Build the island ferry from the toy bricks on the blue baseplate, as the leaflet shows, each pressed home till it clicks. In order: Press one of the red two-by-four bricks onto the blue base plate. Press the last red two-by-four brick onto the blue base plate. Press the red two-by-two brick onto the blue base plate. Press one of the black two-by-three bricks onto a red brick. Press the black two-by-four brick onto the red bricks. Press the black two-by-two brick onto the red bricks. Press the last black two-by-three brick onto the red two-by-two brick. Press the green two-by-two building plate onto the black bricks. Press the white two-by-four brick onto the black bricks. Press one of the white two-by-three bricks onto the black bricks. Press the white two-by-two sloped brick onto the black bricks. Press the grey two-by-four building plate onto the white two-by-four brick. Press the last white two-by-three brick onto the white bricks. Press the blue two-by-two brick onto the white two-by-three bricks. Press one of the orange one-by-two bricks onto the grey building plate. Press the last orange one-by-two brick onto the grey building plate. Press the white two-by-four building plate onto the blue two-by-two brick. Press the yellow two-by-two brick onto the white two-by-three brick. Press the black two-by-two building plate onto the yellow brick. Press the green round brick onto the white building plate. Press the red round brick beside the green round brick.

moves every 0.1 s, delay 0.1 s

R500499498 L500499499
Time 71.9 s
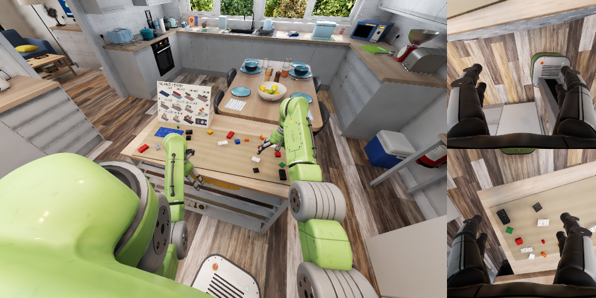C548 R563638360500600500411500546126t518426647i518574647m482574647r482426647e557591284 L457665343500600500589500454126t518574647i518426647m482426647r482574647e463624269

B503501502
B512503507
B524505513
L501501502 B535508519
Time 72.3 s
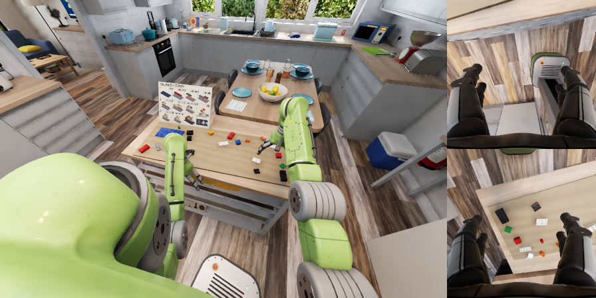C548 R563638361500600501411500546126t518426647i518574647m482574647r482426647e557591287 L457665345500600500589500454126t518574647i518426647m482426647r482574647e464625273

R502503505 L502502504 B543510524
B548512526
B549512527
B546511525
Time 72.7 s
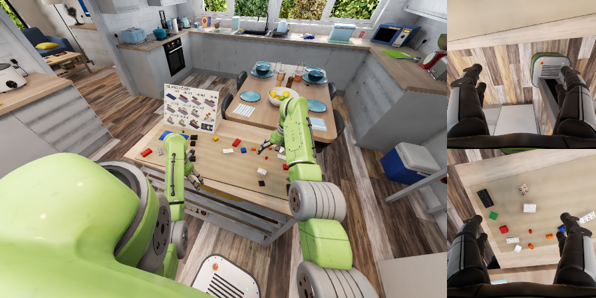C548 R563639360500600500411500546126t518426647i518574647m482574647r482426647e556591281 L457665344500600500589500454126t518574647i518426647m482426647r482574647e462624267

B539509522
B529507516
B518505510
hold
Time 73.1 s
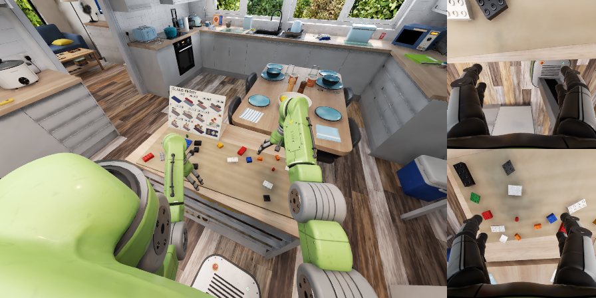C548 R562638358500600500411500546126t518426647i518574647m482574647r482426647e556591281 L456665342500600500589500454126t518574647i518426647m482426647r482574647e463624267

hold
B500500500
B502500501
B504500502
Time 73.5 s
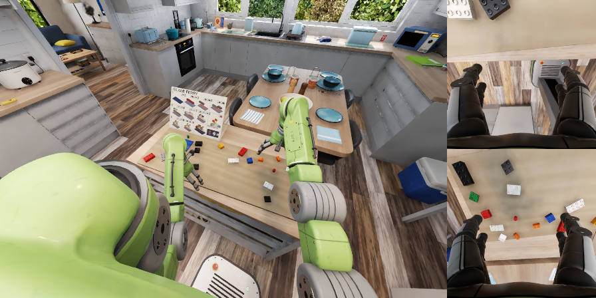C548 R563638360500600500411500546126t518426647i518574647m482574647r482426647e557591285 L457665344500600500589500454126t518574647i518426647m482426647r482574647e463624271

B505501503
B506501503
B506502503
B507502504
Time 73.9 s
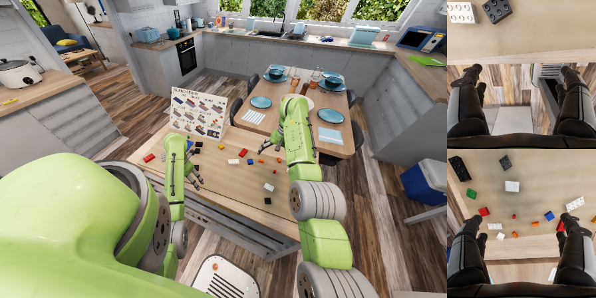C548 R563639360500600500411500546126t518426647i518574647m482574647r482426647e556590283 L457665343500600500589500454126t518574647i518426647m482426647r482574647e463624269

B508502505
B508501505
B509502505
B510502505
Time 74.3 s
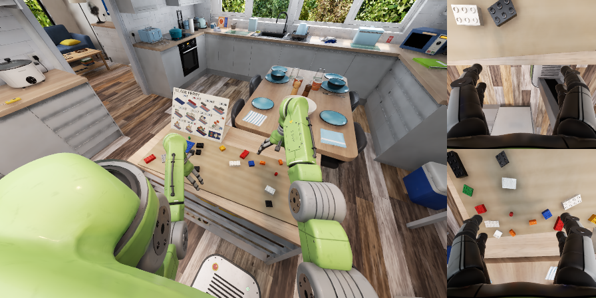C548 R563638360500600500411500546126t518426647i518574647m482574647r482426647e557591284 L457665343500600500589500454126t518574647i518426647m482426647r482574647e463624270

B510502505
B510502506
B511503506
B511503506
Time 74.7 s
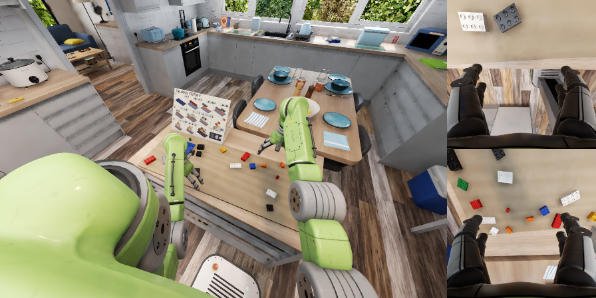C548 R563638360500600500411500546126t518426647i518574647m482574647r482426647e556591283 L457665343500600500589500454126t518574647i518426647m482426647r482574647e463624269

B511502506
B511502506
B511502506
B511503506
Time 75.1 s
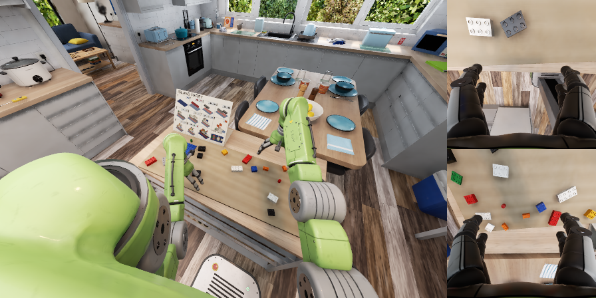C548 R563638360500600500411500546126t518426647i518574647m482574647r482426647e557591283 L457665343500600500589500454126t518574647i518426647m482426647r482574647e463624269

B511503506
B511503506
B510502506
B510502505
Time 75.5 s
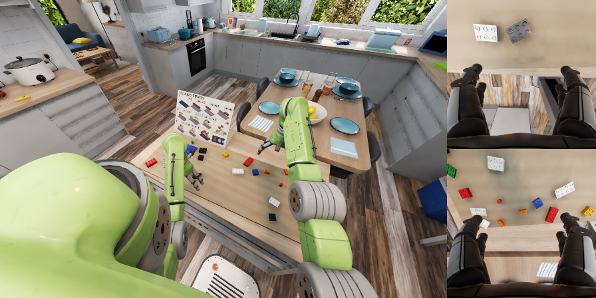C548 R563638360500600500411500546126t518426647i518574647m482574647r482426647e557591284 L457665343500600500589500454126t518574647i518426647m482426647r482574647e463624269

B509502505
B509502505
B508502505
B507501504
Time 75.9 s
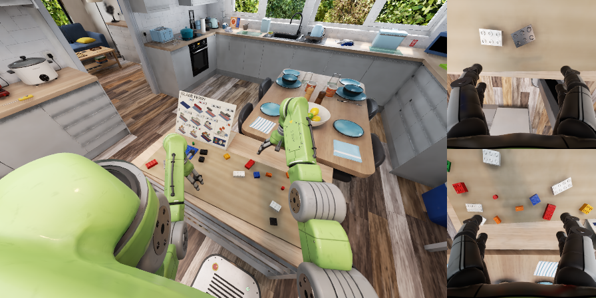C548 R563638360500600500411500546126t518426647i518574647m482574647r482426647e557591284 L457665343500600500589500454126t518574647i518426647m482426647r482574647e463624269

B506501503
B506501503
B505501503
B504501502
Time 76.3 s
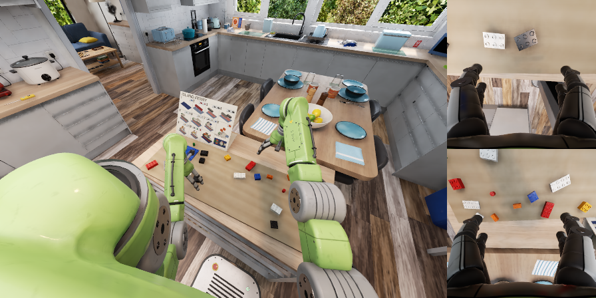C548 R563638360500600500411500546126t518426647i518574647m482574647r482426647e557591283 L457665343500600500589500454126t518574647i518426647m482426647r482574647e463624269

hold
B502501501
hold
hold
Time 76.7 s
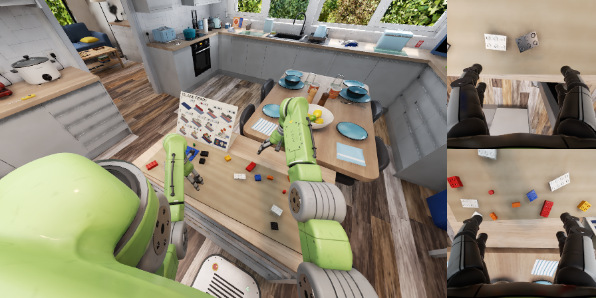C548 R563638360500600500411500546126t518426647i518574647m482574647r482426647e557591284 L457665343500600500589500454126t518574647i518426647m482426647r482574647e463624269

hold
hold
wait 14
R503499496t500504500i500496500m500496500r500504500 L502496500t500496500i500504500m500504500r500496500
R507499493500499500500t500509500i500491500m500491500r500509500 L505493501t500490500i500510500m500510500r500490500
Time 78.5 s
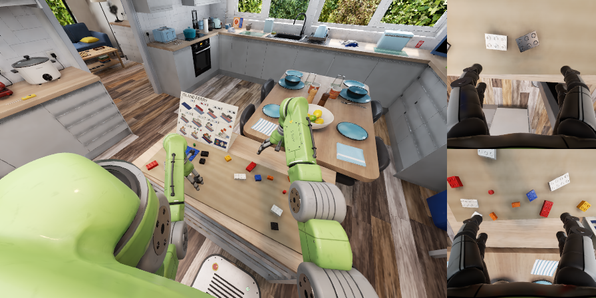C548 R563638360500600500411500546126t518426647i518573647m482573647r482427647e557591284 L457665343500600500589500454126t518574647i518426647m482426647r482574647e463624270

R513499487t500511500i500489500m500489500r500511500 L510488503500501500500t500488500i500512500m500512500r500488500
R519500482500498500500t500510500i500489500m500489500r500511500 L515485506t500490500i500511500m500511500r500489500
R526500476500497500500t500507500i500489500m500489500r500511500 L520483509500502500500t500493500i500511500m500511500r500489500
R532500471500497500500t500506500i500489500m500489500r500511500 L524484512500502500500t500495500i500511500m500511500r500489500
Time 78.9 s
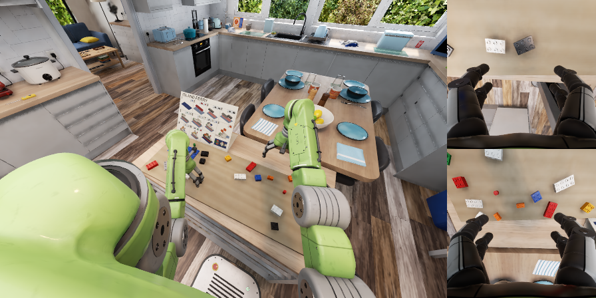C548 R568638355500600500411500545107t518438647i518561647m482561647r482439647e559592280 L460661345500600500588500453106t518561647i518439647m482439647r482561647e463621271

R538499466500497500500t500505500i500489500m500489500r500511500 L529486514501503500500t500495500i500511500m500511500r500489500
R542500462499496500500t500506500i500489500m500489500r500511500 L533488515501503500500t500494500i500511500m500511500r500489500
R544500460499495500500t500507500i500489500m500489500r500511500 L534490515501503500500t500493500i500511500m500511500r500489500
R544500460499495500500t500508500i500489500m500489500r500511500 L534491516500503499500t500492500i500511500m500511500r500489500
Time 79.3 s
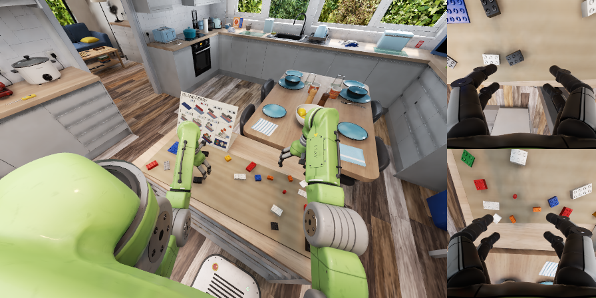C548 R584638341500600501408500540083t518447647i518546647m482546647r482454647e566596267 L473655352499600500586500449082t518553647i518454647m482454647r482546647e466615280

R544500460499495500500t500509500i500489500m500489500r500511500 L534494516500503499500t500491500i500512500m500512500r500488500e511495521
R545500460499496500500t500509500i500489500m500489500r500511500 L535495515501503499500t500491500i500511500m500511500r500489500e512498522
R545500460499496500500t500509500i500495500m500495500r500505500e514502480 L535498515501503500500t500491500i500505500m500505500r500495500e513499519
R544500460499495500500t500510500i500495500m500495500r500504500e514505482 L535498514501503500500t500490500i500504500m500504500r500496500e514498520
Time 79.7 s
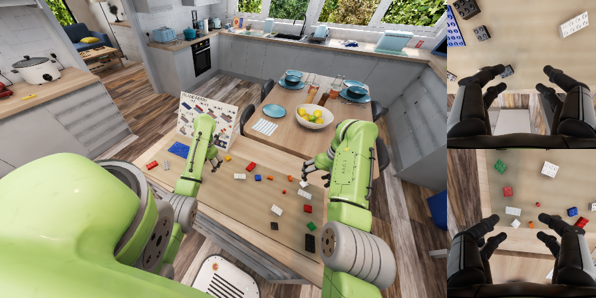C548 R600638327500600501406499534062t518457647i518534647m482534647r482466647e570596258 L485653358500600499584500446060t518543647i518466647m482466647r482534647e469614287

R544500460499495499500t500501499i500497499m500497499r500503499 L534499514501503499500t500498499i500505499m500505499r500495499e515497520
R544500460499496499500t500507499i500486497m500486497r500514497e515503485 L534499513501503499500t500490497i500518495m500518495r500482495e515492518
R544499460499496500500t500503500i500499500m500499500r500501500 L535499513501503499500t500495500i500500499m500500499r500500499e516492518
R544500460499495500500t500505500 L535499512501504499500i500495501m500495501r500505501
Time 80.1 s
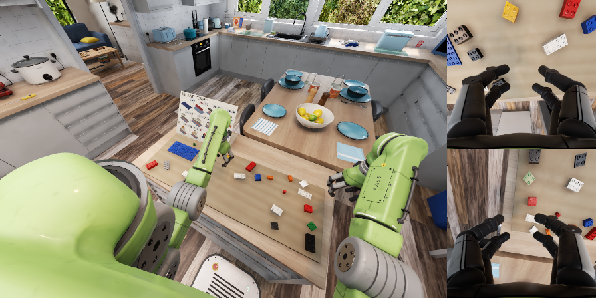C548 R620638309500600501404500527042t518466646i518525646m482525646r482475646e577598249 L502653365499600500581500442037t518531645i518478644m482478644r482522644e477610296

R544500461499495500500t500503500 L535499512
R543500461499496499500t500502500 L535499512501503500500
R543499461500496499500 L536500511501503500500
R543499460500495499500 L536500511501503499500
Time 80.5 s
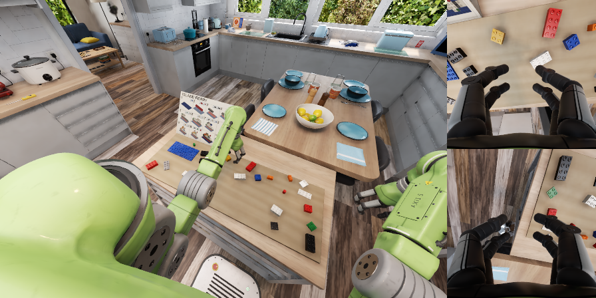C548 R636638295499600500402499522043t518470646i518529647m482529647r482470647e582596245 L514653370499600500579500439044t518530647i518471646m482471646r482529646e482608302

R543500460500495500500 L535499510501503499500
R542501461499496499500 L534499509501503499500
R539504464499496499500 L533499508501503499500
R534506469500496499500 L530499507500503499500
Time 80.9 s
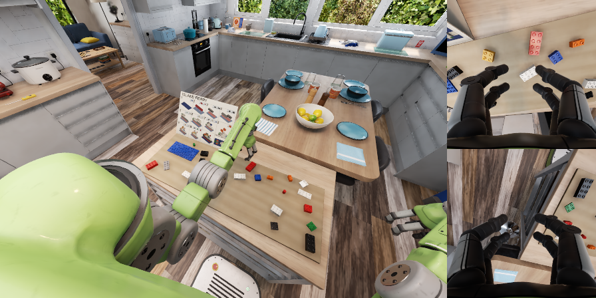C548 R654638279499600500401499515044t518470647i518529647m482529647r482470647e590594240 L529653374499600500576500435044t518530647i518470646m482470646r482530646e491604309

R527508474500497499500 L525499506
R521508479500498499500 L520500504501502499500
R513508486 L513500503
R507507492500499499500 L507500501
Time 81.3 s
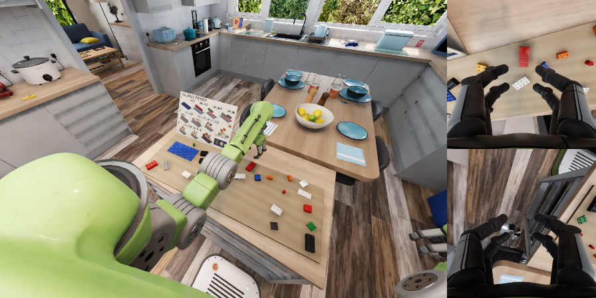C548 R667642268499600500401499510044t518470647i518529647m482529647r482470647e598595237 L541653377500600500574500433044t518530647i518470646m482470646r482530646e498600314

R502505495 L502499500500501500500
Re502506501 Le502497502
L499499500
R498500500
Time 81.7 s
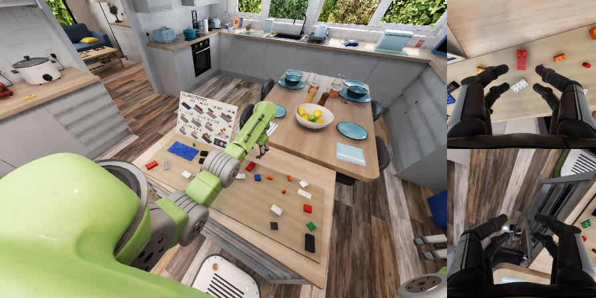C548 R669644266500600500400500510044t518470647i518529647m482529647r482470647e599596236 L543652378499600500573500432044t518530647i518470646m482470646r482530646e499599314

hold
hold
hold
L498499499
R498498499 L497499499
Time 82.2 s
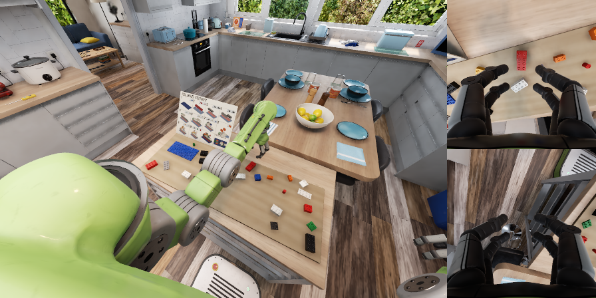C548 R669644266500600500400500510044t518470647i518529647m482529647r482470647e599597236 L543652378499600500573500432044t518530647i518470646m482470646r482530646e499599314

R497498499 L496498498
R497498499
hold
hold
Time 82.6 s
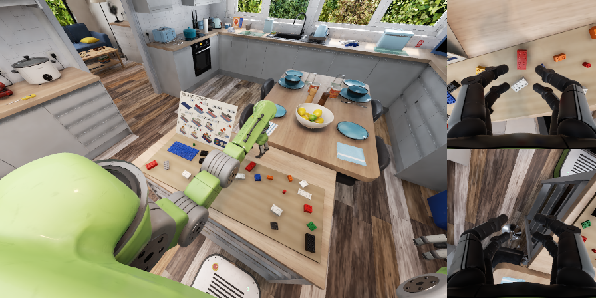C548 R668644266500600500400500510044t518470647i518529647m482529647r482470647e598597236 L543652377500600500573500432044t518530647i518470646m482470646r482530646e499599314

hold
R498500500 L499501499
R498505499 L499506499
R498514499e501514501 L498514499e501519501
R498522499e502523501 L498522499e501528501
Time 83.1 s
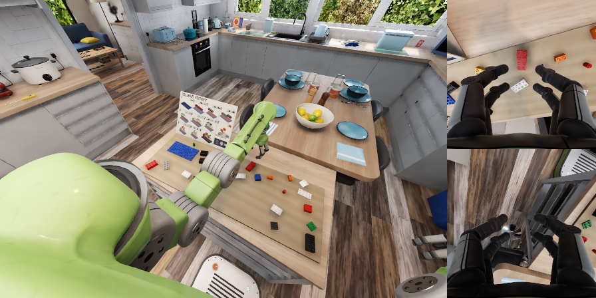C548 R668645266500600500400500510044t518470647i518529647m482529647r482470647e598597236 L543654377499600500573500432044t518530647i518470646m482470646r482530646e499599314

R498527500e501528501 L498528500e501531501
R499524500e501525501 L499525500e501525501
R499522500e501523501 L499523500e500523501
R499521499e502522501 L499521499e500522501
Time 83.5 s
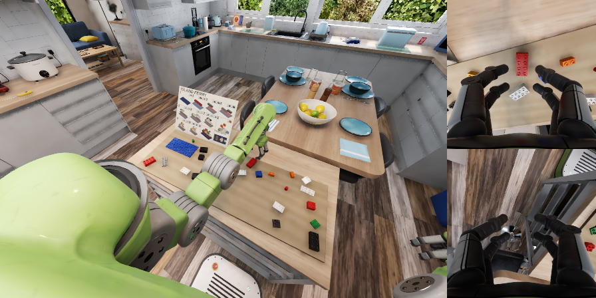C548 R668647266500600500400500510044t518470647i518529647m482529647r482470647e598597236 L543655377499600500573500432044t518530647i518470646m482470646r482530646e499601314

R498519499e502521501 L498520499e500521501
R498514499e502518501 L498514499e501518501
hold
L499501499
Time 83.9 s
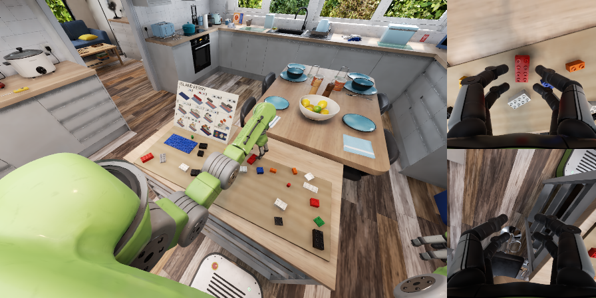C548 R668645266500600500400500510044t518470647i518529647m482529647r482470647e598598236 L543653377499600500573500432044t518530647i518470646m482470646r482530646e499602314

hold
hold
hold
hold
hold
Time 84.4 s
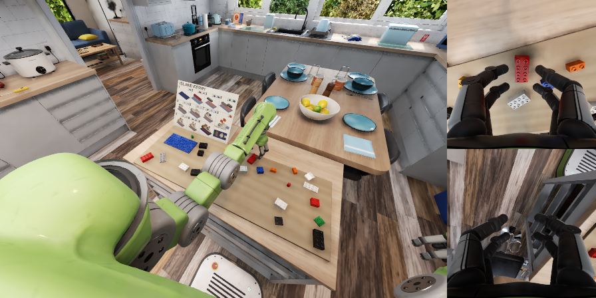C548 R668645266500600500400500510044t518470647i518529647m482529647r482470647e598598236 L543654377499600500573500432044t518530647i518470646m482470646r482530646e499602314

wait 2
L498500499
L497501498
L497504498501499499500
L497508498
L497512498
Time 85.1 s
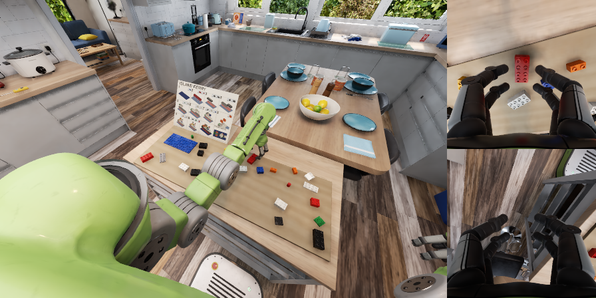C548 R668645266500600500400500510044t518470647i518529647m482529647r482470647e598598236 L542655377500600501574500433044t518530647i518470646m482470646r482530646e498604313

L498514499
L499516499
L499515499
L498512499
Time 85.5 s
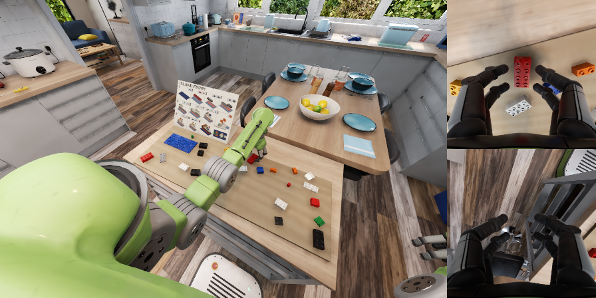C548 R668645266500600500400500510044t518470647i518529647m482529647r482470647e598598236 L542660377500600501574500433044t518530647i518470646m482470646r482530646e498606313

L498508499
L499504499
L499502499
hold
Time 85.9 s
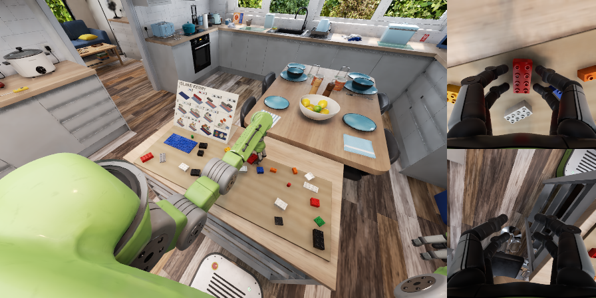C548 R668645266500600500400500510044t518470647i518529647m482529647r482470647e598598236 L542664377500600500574500433044t518530647i518470646m482470646r482530646e498608313

Lt500497500i500502500m500502500r500498500
Lt500491500i500508500m500508500r500492500
Lt500488500i500512500m500512500r500488500
Lt500489500i500512500m500512500r500488500
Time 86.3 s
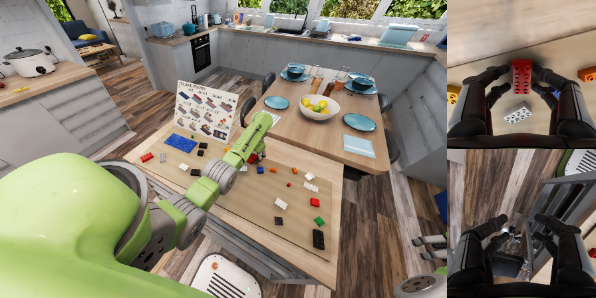C548 R668645266500600500400500510044t518470647i518529647m482529647r482470647e598598236 L542664377500600501574500433033t518524647i518475646m482475646r482525646e498608313

Lt500494498i500509498m500508498r500492498
Lt500484493i500523490m500522490r500478490
Lt500475487i500536481m500535481r500466481
Lt500474487i500536480m500535481r500465481
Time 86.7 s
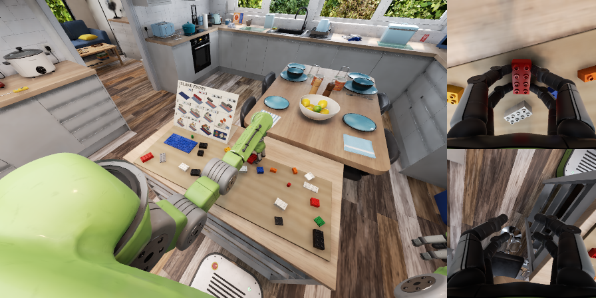C548 R668645266500600500400500510044t518470647i518529647m482529647r482470647e598598236 L542664377500600501574500433026t518520647i518479647m482479646r482521646e498608313

Lt500474487i500537480m500536481r500465481
hold
Lr500465481
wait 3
L498496500
L496492500500501500500
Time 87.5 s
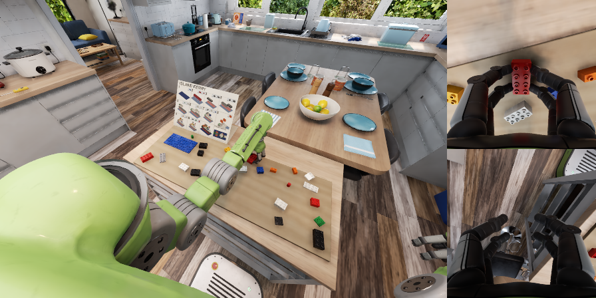C548 R668645266500600500400500510044t518470647i518529647m482529647r482470647e598598236 L542664377500600501574500433025t518520646i518479646m482479646r482520646e498608313

L490486501500504500500
L483483503500506500500
L475479506500509500500
R498499500 L468479508499511500500
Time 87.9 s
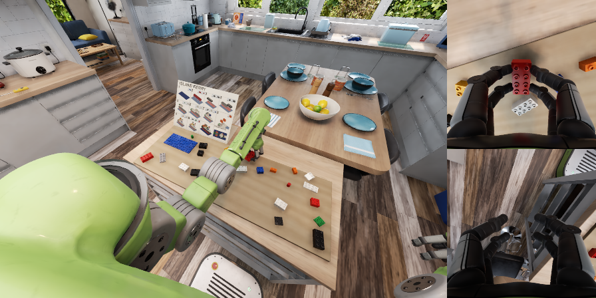C548 R668645266500600500400500510044t518470647i518529647m482529647r482470647e598598236 L536658378500600501568500427025t518520646i518479646m482479646r482520646e495606313

L459480511499515500500
L452483513500518500500
L447488514500519500500e478504506
L446494514500520501500e478506507
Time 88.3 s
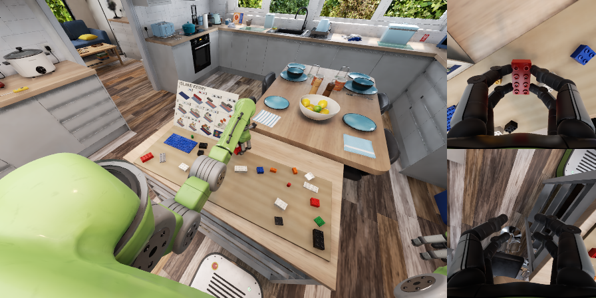C548 R668645266500600500400500510044t518470647i518529647m482529647r482470647e598598236 L521651383501600501552500415025t518520646i518479646m482479646r482520646e489605314

Re501500501 L445498514500521501500e478507509
L445499515500521501500
L445500515500520500500
L445500515500520500500
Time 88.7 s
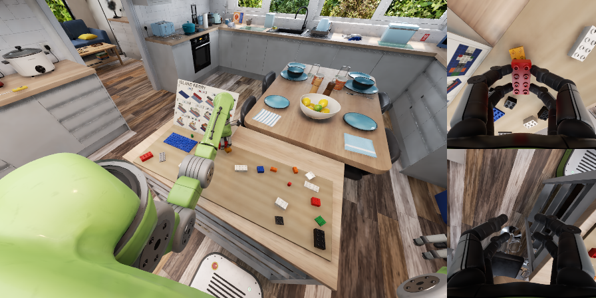C548 R668644266500600500400500510044t518470647i518529647m482529647r482470647e599597236 L499649389501600501525500403025t518520646i518479646m482479646r482520646e479606316

L445500514500521501500
L446500514500521501500
L446499514500520501500
L446500514500520500500
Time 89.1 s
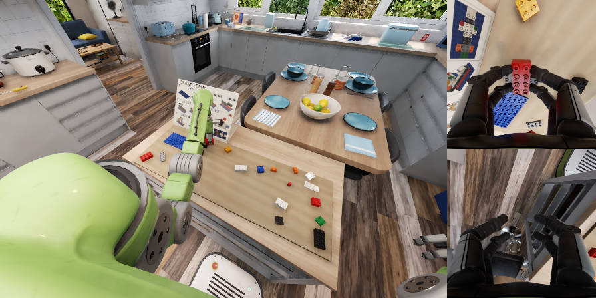C548 R668644266500600500400500510044t518470647i518529647m482529647r482470647e599597236 L477649395501600500496500400025t518520646i518479646m482479646r482520646e470607320

L447504514501520500500
L450508513501519500500
L456511511501517501500
L464512509501514501500
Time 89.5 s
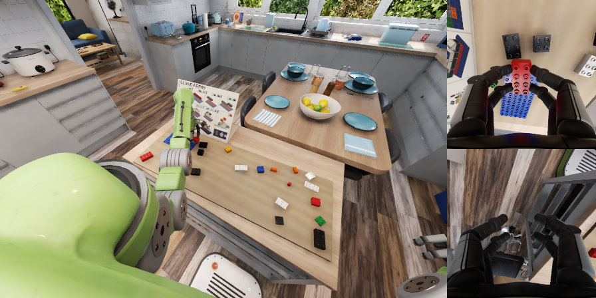C548 R669644266500600500400500510044t518470647i518529647m482529647r482470647e599597236 L454652402501600500466500406025t518520646i518479646m482479646r482520646e459607327

L473512506501511501500
L481512504501508500500
L489509502
L496506500i500537479r500465482
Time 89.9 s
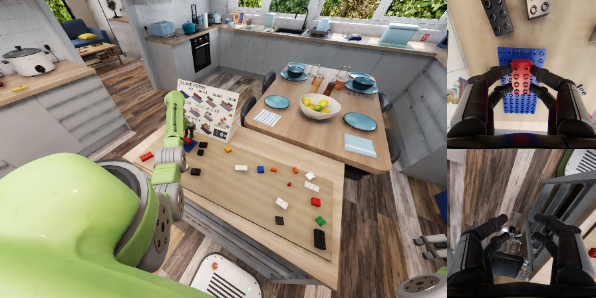C548 R669644266500600500400500510044t518470647i518529647m482529647r482470647e599597236 L445657404501600500455500411025t518520646i518479646m482479646r482520646e454608329

L499503499501501501500
L500501499
hold
hold
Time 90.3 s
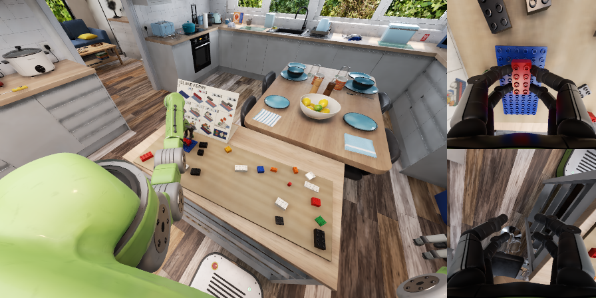C548 R668644266500600500400500510044t518470647i518529647m482529647r482470647e599597236 L445658404500600501454501411025t518520646i518479646m482479646r482520646e454609328

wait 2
L501499499
hold
L501499498
hold
